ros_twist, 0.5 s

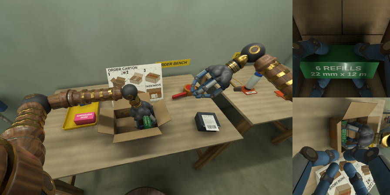R 618 -171 303, -24 67 -71, 49 71 50, 19, tips 0 -19 179, 20 0 179, 0 20 179, -20 0 179. L 568 85 60, 10 -29 -95, 43 87 -22, 73, tips 0 47 179, 47 1 178, 0 -46 178, -46 0 178. Base. Head 9 45. Camera 118 13 730, 70 12 -71, 16 -99 0

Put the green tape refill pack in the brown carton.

right_twist: {linear: {x: 0.000, y: 0.000, z: 0.000}, angular: {x: 0.00, y: 0.00, z: 0.00}}
right_gripper: {position: 0.019}
right_thumb: {thumb_x: 0.000, thumb_y: 0.000, thumb_z: 0.000}
right_index: {index_x: 0.000, index_y: 0.000, index_z: 0.000}
right_middle: {middle_x: 0.000, middle_y: 0.000, middle_z: 0.000}
right_ring: {ring_x: 0.000, ring_y: 0.000, ring_z: 0.000}
left_twist: {linear: {x: 0.000, y: 0.001, z: -0.023}, angular: {x: 0.00, y: 0.00, z: 0.00}}
left_gripper: {position: 0.077}
left_thumb: {thumb_x: 0.000, thumb_y: 0.020, thumb_z: 0.004}
left_index: {index_x: 0.020, index_y: 0.013, index_z: 0.005}
left_middle: {middle_x: -0.014, middle_y: -0.020, middle_z: 0.004}
left_ring: {ring_x: -0.022, ring_y: -0.012, ring_z: 0.005}
cmd_vel: {linear: {x: 0.000, y: 0.000}, angular: {z: 0.000}}
head: {pan: 0.00, tilt: 0.00}
